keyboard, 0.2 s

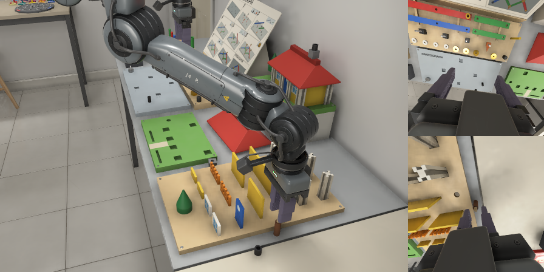R 160 548 535, 0 100 0, 30 0 -95, 26. L -80 415 1254, 0 100 0, 30 0 -95, 94. Base. Camera 611, 0 55 83, 100 1 0

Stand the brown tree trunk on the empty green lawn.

R> f3 s1
